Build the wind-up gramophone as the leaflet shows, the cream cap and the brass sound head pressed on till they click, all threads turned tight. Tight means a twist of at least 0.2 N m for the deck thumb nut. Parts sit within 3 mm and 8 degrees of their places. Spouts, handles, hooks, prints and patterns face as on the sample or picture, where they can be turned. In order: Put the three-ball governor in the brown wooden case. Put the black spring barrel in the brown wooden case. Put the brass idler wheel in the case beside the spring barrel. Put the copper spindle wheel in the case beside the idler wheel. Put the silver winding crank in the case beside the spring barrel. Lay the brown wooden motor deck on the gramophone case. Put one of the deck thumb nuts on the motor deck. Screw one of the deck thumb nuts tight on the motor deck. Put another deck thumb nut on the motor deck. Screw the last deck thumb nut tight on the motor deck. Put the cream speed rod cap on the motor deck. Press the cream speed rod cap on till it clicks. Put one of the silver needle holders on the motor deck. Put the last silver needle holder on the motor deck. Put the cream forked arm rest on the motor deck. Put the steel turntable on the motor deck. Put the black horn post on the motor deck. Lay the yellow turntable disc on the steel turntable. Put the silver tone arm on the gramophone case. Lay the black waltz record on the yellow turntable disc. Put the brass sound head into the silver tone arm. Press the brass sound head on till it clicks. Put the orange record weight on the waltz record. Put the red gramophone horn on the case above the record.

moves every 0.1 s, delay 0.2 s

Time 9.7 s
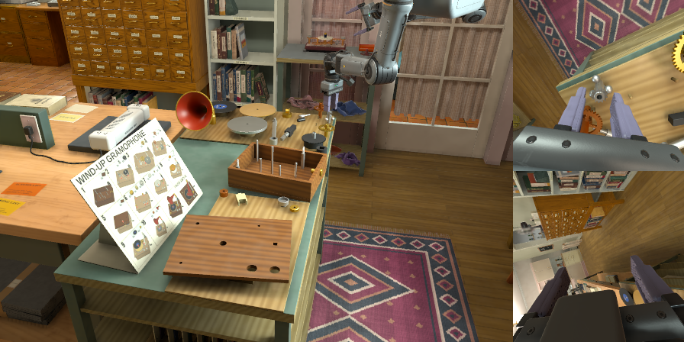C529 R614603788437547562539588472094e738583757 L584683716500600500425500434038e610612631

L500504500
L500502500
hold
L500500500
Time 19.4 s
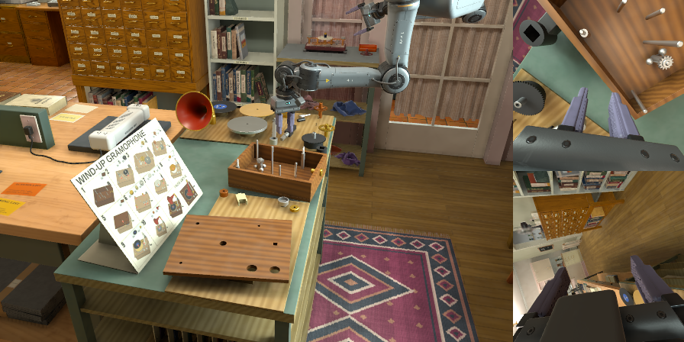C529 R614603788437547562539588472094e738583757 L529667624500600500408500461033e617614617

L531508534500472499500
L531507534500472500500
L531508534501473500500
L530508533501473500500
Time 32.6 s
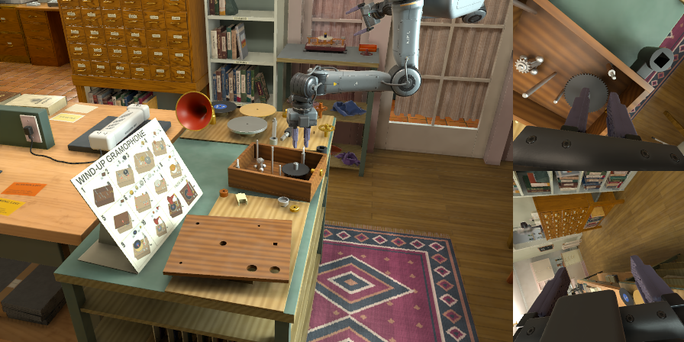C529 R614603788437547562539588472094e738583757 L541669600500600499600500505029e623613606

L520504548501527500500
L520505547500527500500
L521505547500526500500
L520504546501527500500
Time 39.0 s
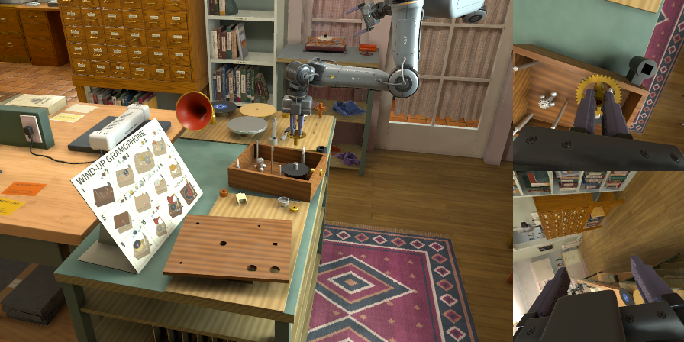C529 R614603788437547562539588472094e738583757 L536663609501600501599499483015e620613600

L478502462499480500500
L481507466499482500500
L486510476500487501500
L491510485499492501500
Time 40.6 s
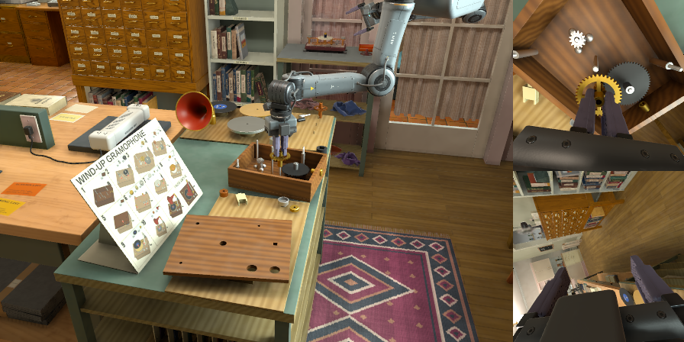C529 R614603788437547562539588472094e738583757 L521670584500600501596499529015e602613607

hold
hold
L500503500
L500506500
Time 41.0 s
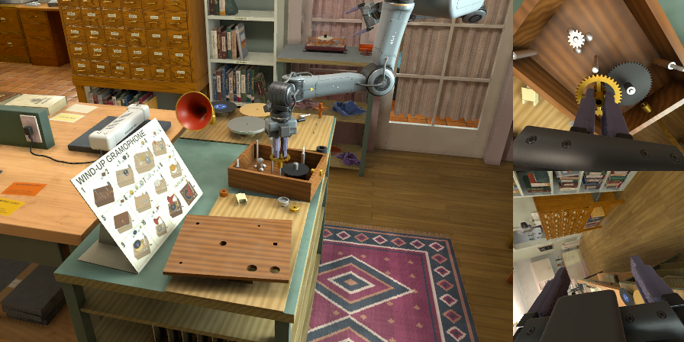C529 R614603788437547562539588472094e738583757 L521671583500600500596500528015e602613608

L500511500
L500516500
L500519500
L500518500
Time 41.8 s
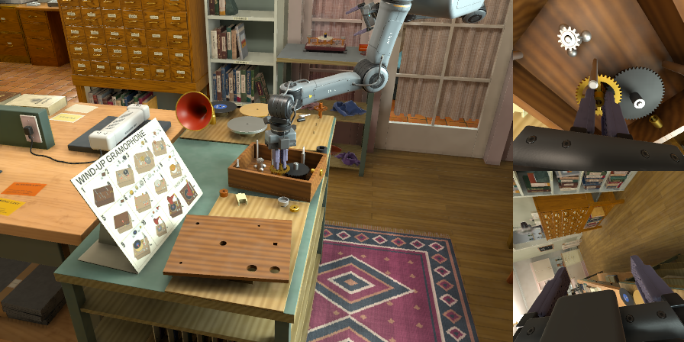C529 R614603788437547562539588472094e738583757 L522683583500600500596500528015e598613617

L500503500
hold
hold
L500503500500500501513
hold
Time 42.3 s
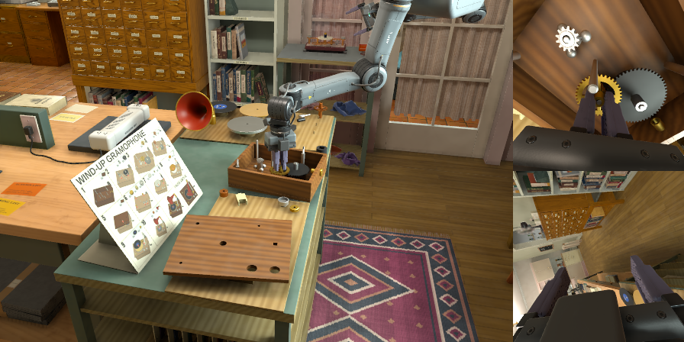C529 R614603788437547562539588472094e738583757 L521684584501600500596499528015e598613618

hold
L500503500500500500500
hold
hold
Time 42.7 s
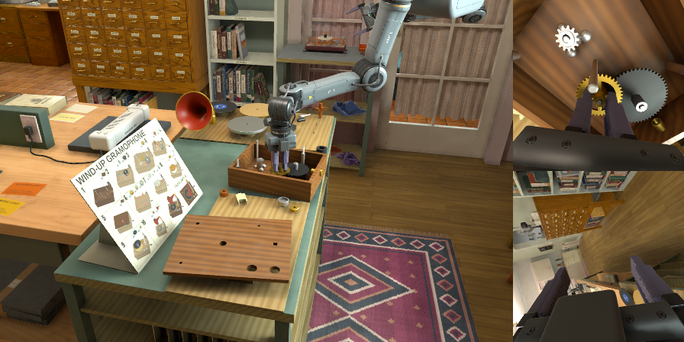C529 R614603788437547562539588472094e738583757 L522684583500600500596500528028e598613619

L500498500
L500494500
L500486501
L501477502500501500500
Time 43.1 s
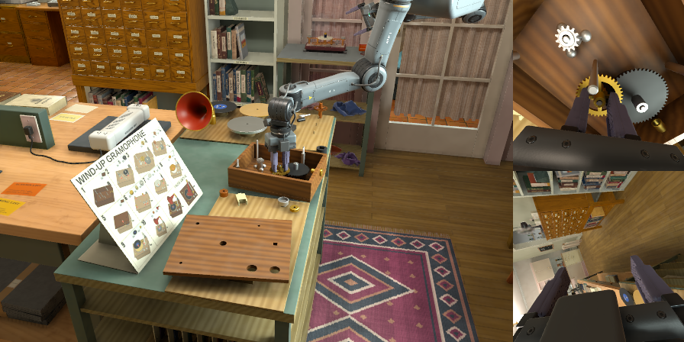C529 R614603788437547562539588472094e738583757 L521684584500600500596500528028e598613619

L503468506500504500500
L505462513500507500500
L508465523500510500500
L512473531501514499500
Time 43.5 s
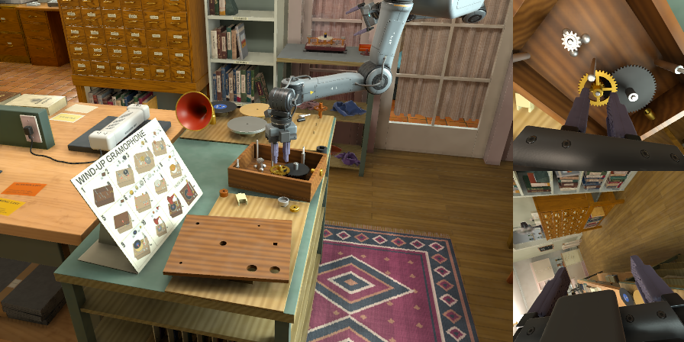C529 R614603788437547562539588472094e738583757 L522674585500600500597500526028e602613611

L515483537501518499505
L517494542501520500500e516499492
L518501546501521500500e515499498
L517503546500522500500e514500501
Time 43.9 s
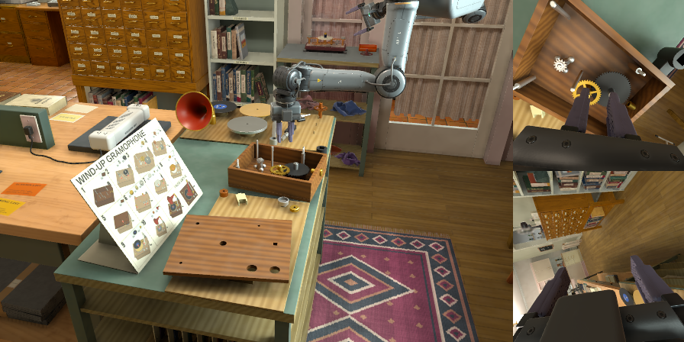C529 R614603788437547562539588472094e738583757 L527662597500600499600500505028e610613600

L517503545500522500500
L517503546501522500500
L517503545501522500500
L517502546500522500500
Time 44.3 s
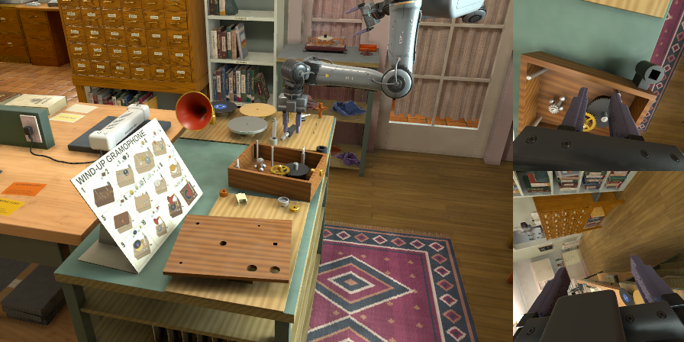C529 R614603788437547562539588472094e738583757 L534663617500600499596500473033e617612599

L518502545500522500500
L517503545501522500500
L517503546501522499500
L517503546500521499500
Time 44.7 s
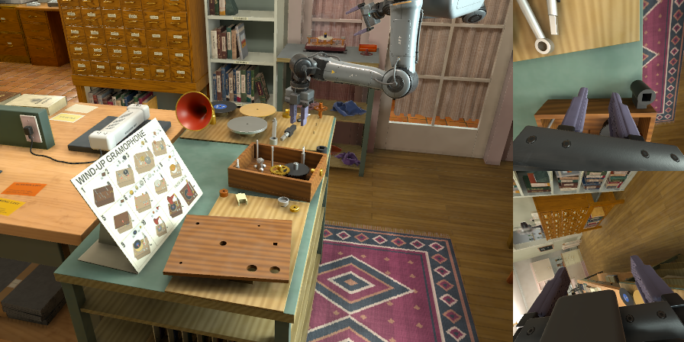C529 R614603788437547562539588472094e738583757 L542664638500600499581500442033e618612598

L517502545500521500500
L517503545501522500500
L518503546501522500500
L518503546501522500500
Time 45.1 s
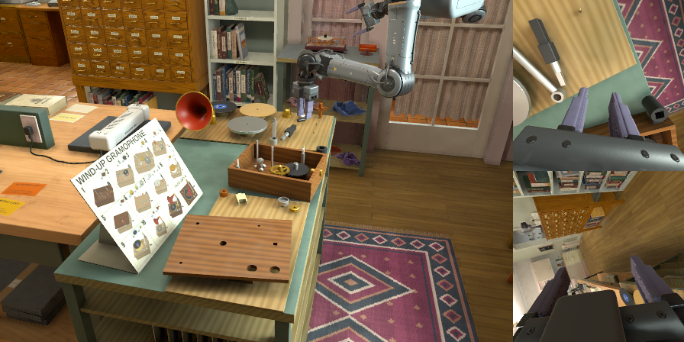C529 R614603788437547562539588472094e738583757 L549666658500600499558499419033e614613600

L517503544500522500500
L517502545500522500500
L517502546501521500500
L517503546501521499500
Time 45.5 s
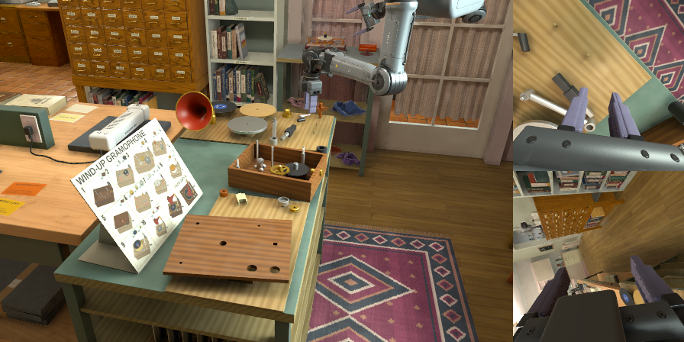C529 R614603788437547562539588472094e738583757 L557667678500600500528500404033e610614608

L518503546500522499500
L517502545500522500500
L517502545501522500500
L518503545501522500500
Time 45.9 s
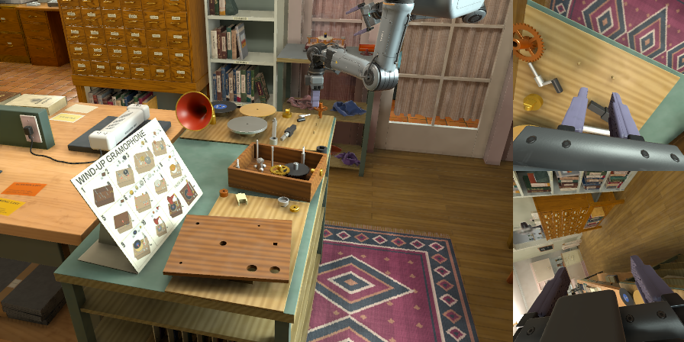C529 R614603788437547562539588472094e738583757 L565668698500600499495499400033e607614620

L518503545501521500500
L516503543500520500500
L514502536500517500500
L510501525501512500500
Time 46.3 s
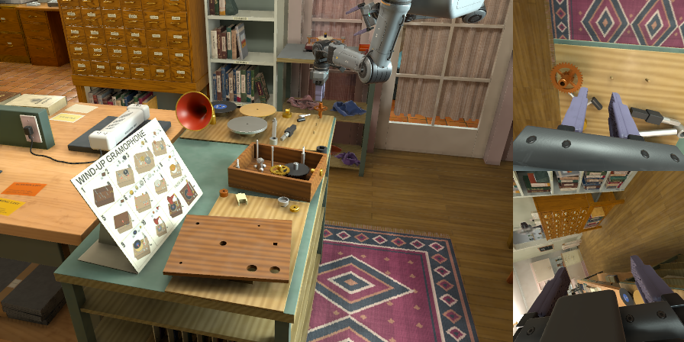C529 R614603788437547562539588472094e738583757 L572670718500600500462500407033e605611635

L505501514501507500500
L502500505
hold
L500500499500500500500
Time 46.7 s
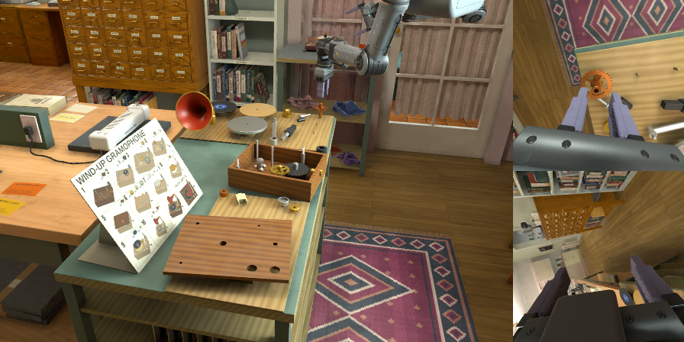C529 R614603788437547562539588472094e738583757 L577670730500600500445500417033e605608644

hold
hold
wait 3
L499503501
L499507501
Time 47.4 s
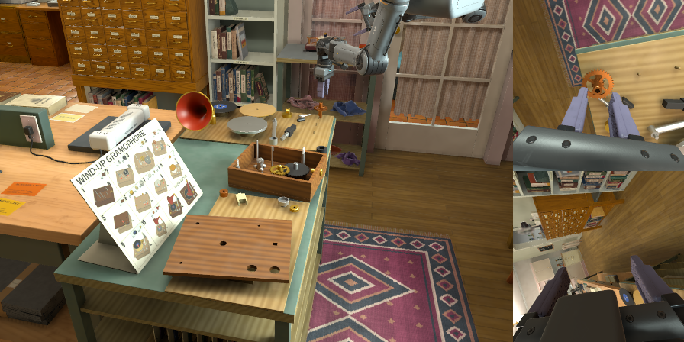C529 R614603788437547562539588472094e738583757 L577670730500600500444500417033e605608644

L499513501
L499518501e498499502
L499519501
L499517501
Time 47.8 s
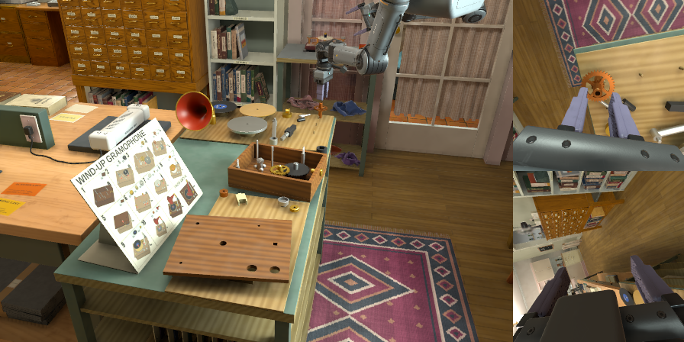C529 R614603788437547562539588472094e738583757 L576675730500600500444500417033e605608645

L500514501
L500511500
L500507500
L500504500
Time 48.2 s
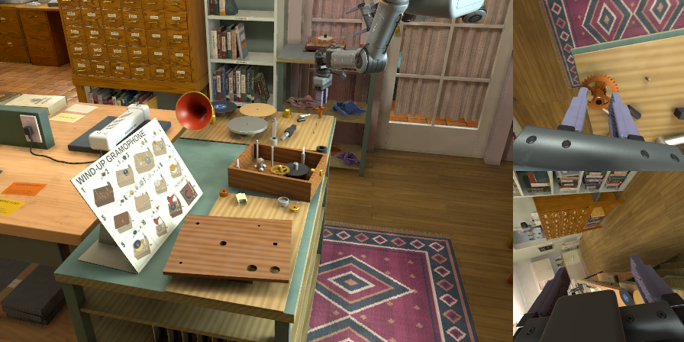C529 R614603788437547562539588472094e738583757 L576682731500600500444500417033e604607647

hold
hold
L500500500500500500467
hold
hold
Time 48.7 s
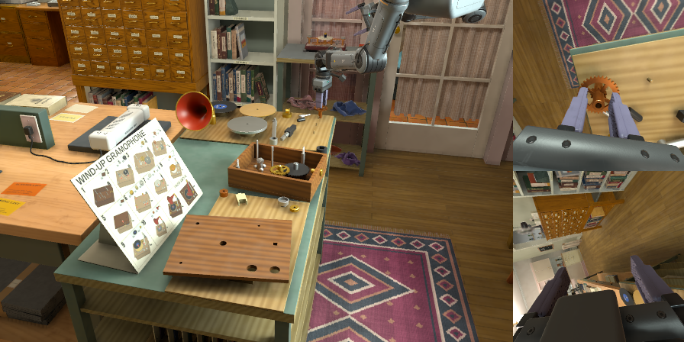C529 R614603788437547562539588472094e738583757 L576683731500600500445500417033e605607647

hold
hold
hold
hold
hold
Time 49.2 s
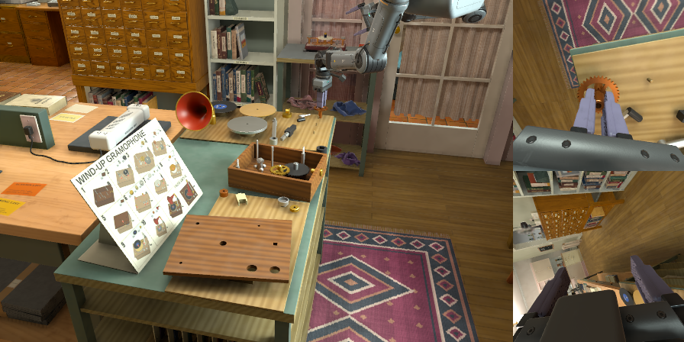C529 R614603788437547562539588472094e738583757 L576683731500600500445500417015e605607647

L500495500
L500489500
L499482499500499500500
L498476496500498500500
L494476486500494500500
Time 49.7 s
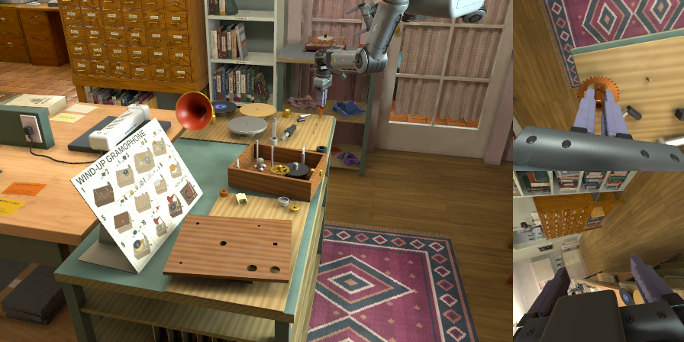C529 R614603788437547562539588472094e738583757 L576681731500600500445500417015e605607647

L488480474500489500500
L482486460500483499500
L478489452499479499500
L477491448499477500500
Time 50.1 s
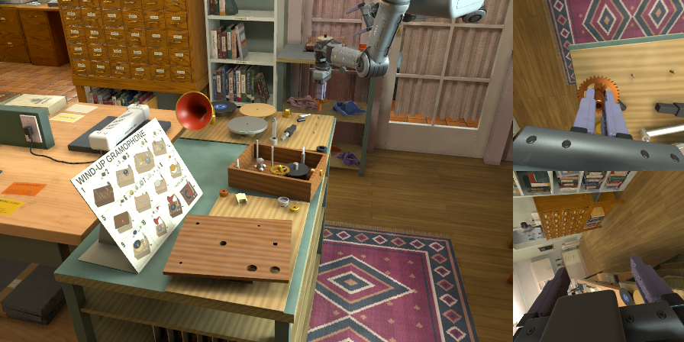C529 R614603788437547562539588472094e738583757 L573671724500600501453500412015e605610640

L476491448500477501500
L476491448500477500500
L476491448499477500500e510502470
L477491448499477500500e511501472
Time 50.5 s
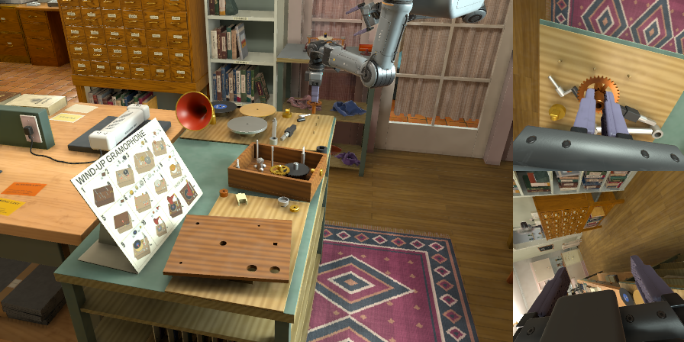C529 R614603788437547562539588472094e738583757 L563667702500600501485501401015e607613623

L477491448500477500500
L476491448500477500500
L476491449499478500500
L476491449499478500500
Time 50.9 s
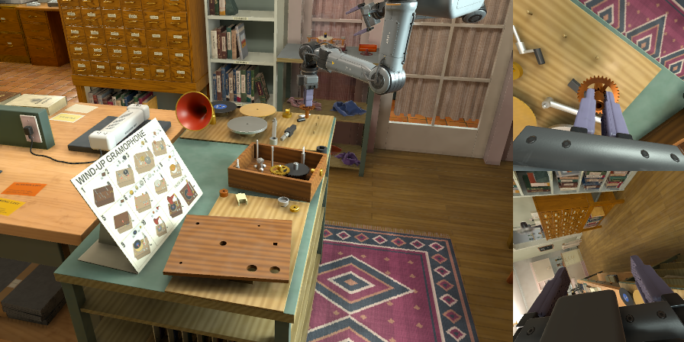C529 R614603788437547562539588472094e738583757 L553663679500600501520501402015e612614611

L476491448499477500500
L477491448500477500500
L477491448500477500500
L476490449499477500500
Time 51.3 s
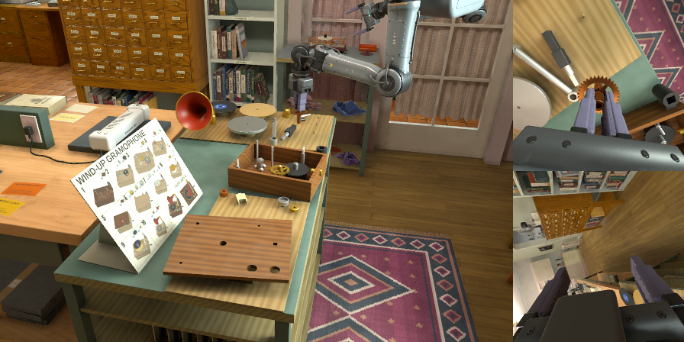C529 R614603788437547562539588472094e738583757 L543659656500600500552500415015e615613604

L476490448499477500500
L476491448499477500500
L477491448500478500500
L475490448500478500500
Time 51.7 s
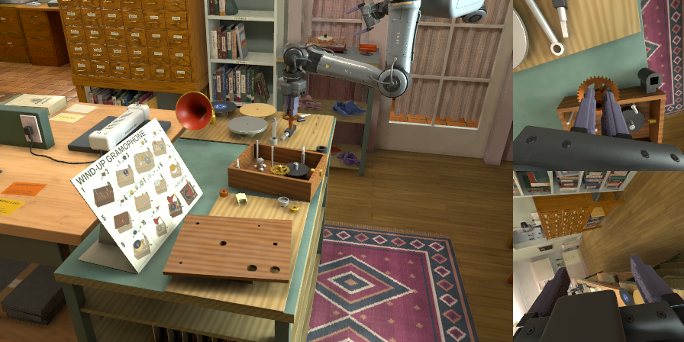C529 R614603788437547562539588472094e738583757 L533654633500600500578500438015e615613602

L476491449499477500500
L476493450499478500500
L479495453499479500500
L484498464499484500500
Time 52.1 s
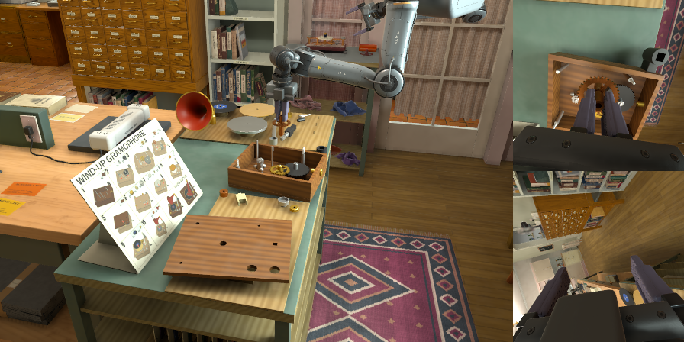C529 R614603788437547562539588472094e738583757 L523651610501600501595500469015e608613600

L489500476500490500500
L495500489500495501500
hold
hold
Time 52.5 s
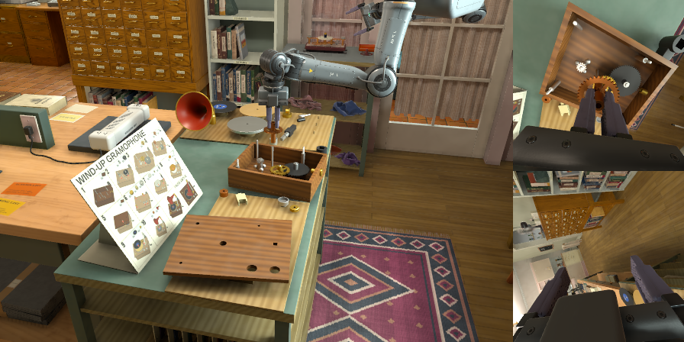C529 R614603788437547562539588472094e738583757 L515650594501600501600499493015e601612599

hold
L500503501
L500506501
L500508501
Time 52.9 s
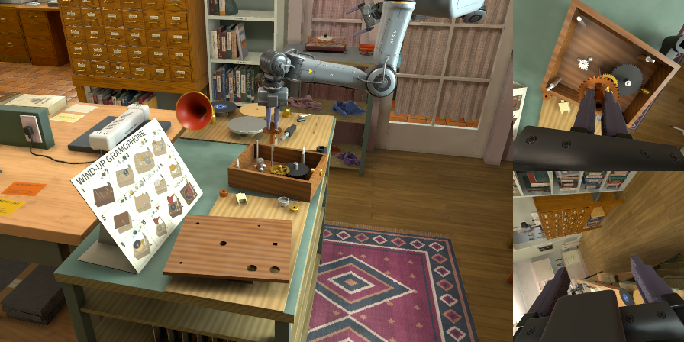C529 R614603788437547562539588472094e738583757 L515649593500600500600500494015e601612599

L500509500
L501508500
L501506500
L500504500
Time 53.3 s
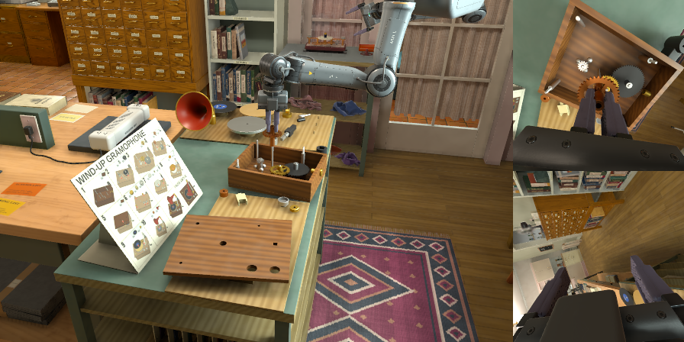C529 R614603788437547562539588472094e738583757 L515653593500600500600500494015e601612600

L499502500
hold
hold
hold
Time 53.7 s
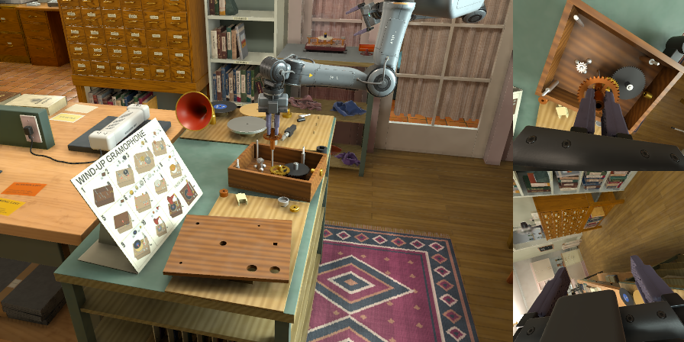C529 R614603788437547562539588472094e738583757 L515655593500600500600500494015e601612602

L500503500
L500508500
L500514500
L500519500
L500522500
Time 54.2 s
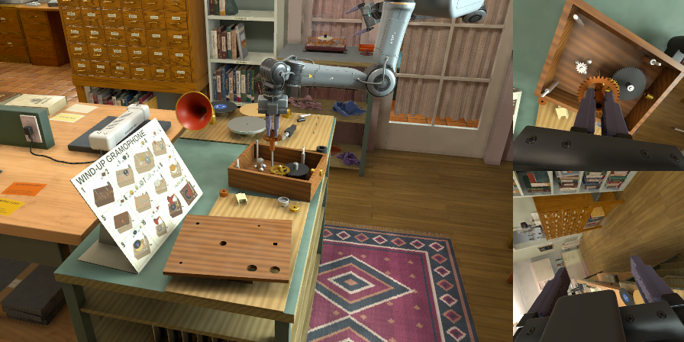C529 R614603788437547562539588472094e738583757 L515657593500600500600500494015e601612603

L500524500
L500524500
L500523500
L500523500
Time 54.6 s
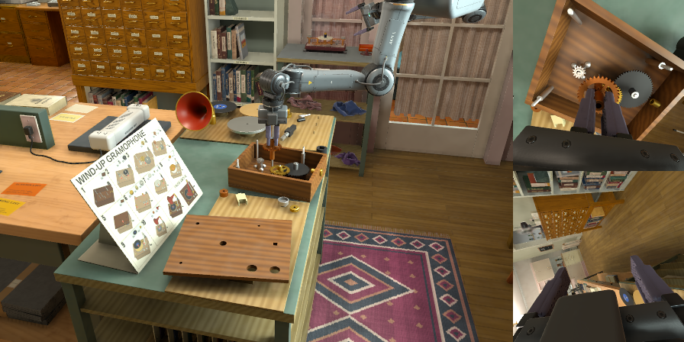C529 R614603788437547562539588472094e738583757 L515666594500600500600500494015e601613608

L500522500
L500519500
L501515500
L500509500
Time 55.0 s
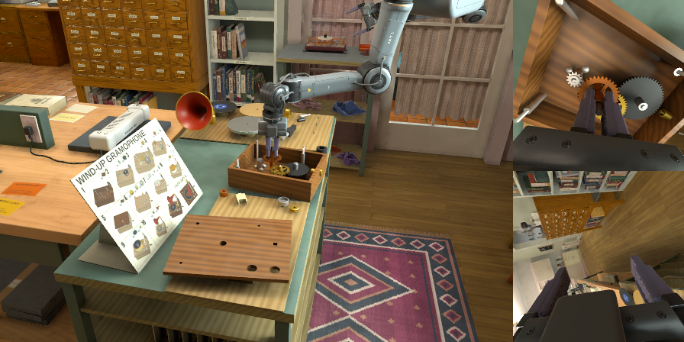C529 R614603788437547562539588472094e738583757 L515677594500600500600500494015e600613614

L500504500
L500503500500501499500
hold
L501503500500500500500
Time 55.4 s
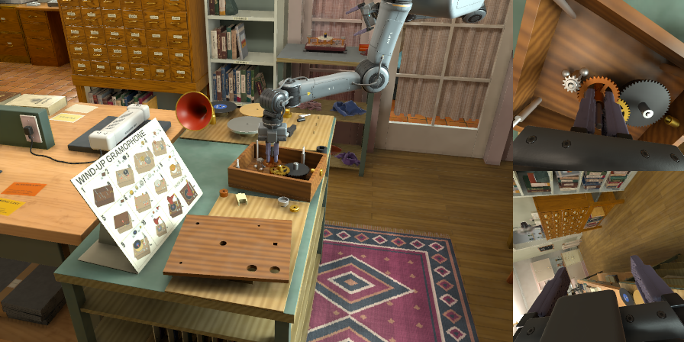C529 R614603788437547562539588472094e738583757 L515681593500600500600500494015e599613616

hold
L501504500500500500514
hold
hold
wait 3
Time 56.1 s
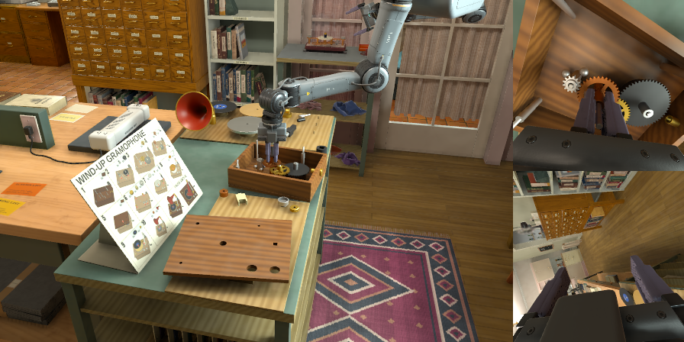C529 R614603788437547562539588472094e738583757 L515681593501600500600499493015e599613616

L500498500
L500494500
L500490500
L500483499
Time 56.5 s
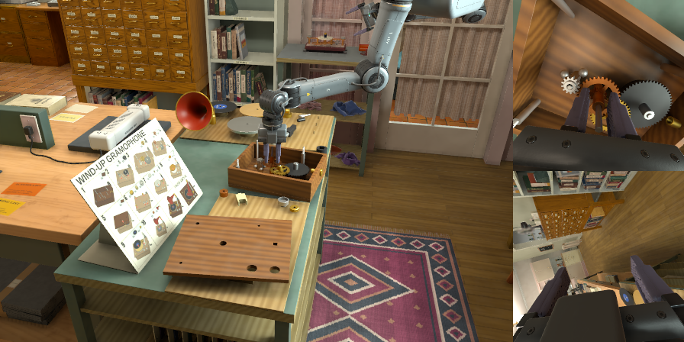C529 R614603788437547562539588472094e738583757 L515682593500600500600500493029e599613616

L500476500
L500473503500503500500
L502474507500507500500
L505480517500516500500
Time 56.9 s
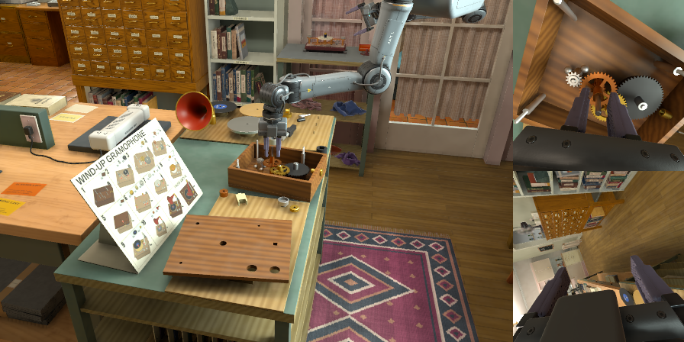C529 R614603788437547562539588472094e738583757 L515674593500600500600500493029e600613612

L507486526501524500500
L509494532501529499500
L510500534500532500504
L511505534500534500500
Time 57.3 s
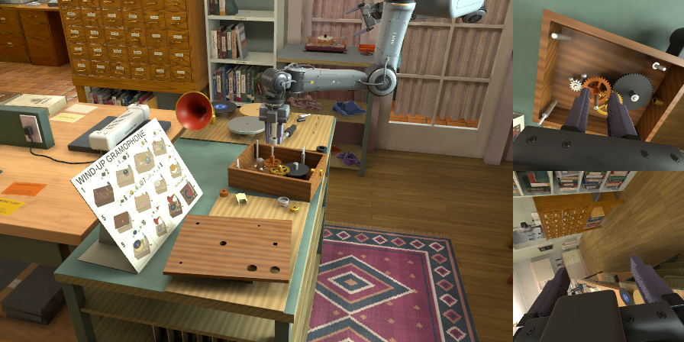C529 R614603788437547562539588472094e738583757 L517665600500600500596500471029e605613608

L510506534500534500500
L509506535501533500500
L510506534501533500500
L511506535500533500500
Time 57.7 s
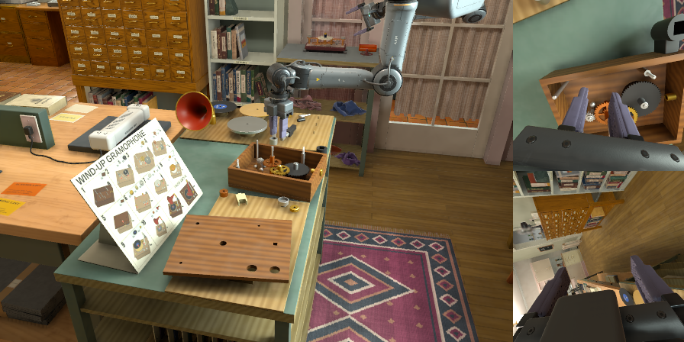C529 R614603788437547562539588472094e738583757 L521666615500600499569499428033e610614610

L510506534500533500500
L509506535501533500500
L510506535501533500500
L510506535500533500500
